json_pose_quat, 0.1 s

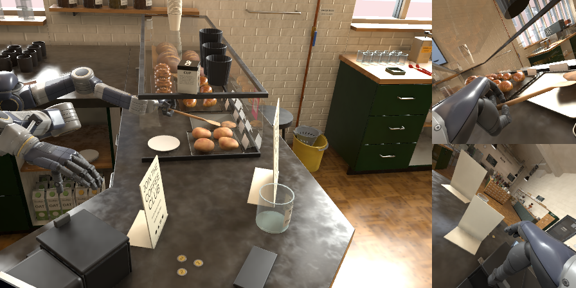R 457 -471 201, 36 -11 -93, 88 -29 38, 96, tips 15 -12 123, 21 106 124, 4 106 125, -13 107 122, -28 104 102. L 743 273 64, 48 37 -79, -35 -75 -56, 1, tips 19 -35 107, 18 -56 110, 7 -45 63, -10 -43 56, -22 -42 50. Camera 645 -1258 750, 17 86 -49, 98 -17 5
{"right": {"position": [0.457, -0.471, 0.201], "rotation": [0.155, 0.794, 0.576, 0.114], "gripper": 0.096, "thumb": [0.015, -0.012, 0.123], "index": [0.021, 0.106, 0.124], "middle": [0.004, 0.106, 0.125], "ring": [-0.013, 0.107, 0.122], "little": [-0.028, 0.104, 0.102]}, "left": {"position": [0.743, 0.273, 0.064], "rotation": [0.256, -0.915, 0.245, -0.193], "gripper": 0.001, "thumb": [0.019, -0.035, 0.107], "index": [0.018, -0.056, 0.110], "middle": [0.007, -0.045, 0.063], "ring": [-0.010, -0.043, 0.056], "little": [-0.022, -0.042, 0.050]}}

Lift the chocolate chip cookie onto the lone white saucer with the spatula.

{"right": {"position": [0.457, -0.472, 0.201]}, "left": {"position": [0.743, 0.270, 0.063], "rotation": [0.302, -0.898, 0.259, -0.186], "gripper": 0.000, "thumb": [0.020, -0.052, 0.095], "index": [0.022, -0.039, 0.098], "little": [-0.022, -0.042, 0.051]}}
